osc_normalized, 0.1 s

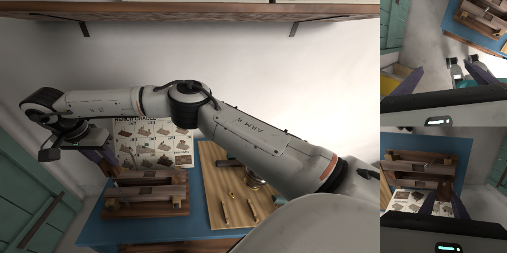R 558 39 230, 17 -12 -98, 57 82 -1, 43. L 299 230 348, 0 0 -100, 0 -100 0, 128. Base. Head -33 35. Camera 143 -48 603, 69 -45 -58, -54 -84 0

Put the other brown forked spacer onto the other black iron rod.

[0.002, 0.008, -0.083, 0.003, 0.011, 0.026, 0.48, 0.000, 0.000, 0.000, 0.000, 0.000, 0.000, -1.00, 0.000, 0.000, 0.000, 0.000, 0.000]
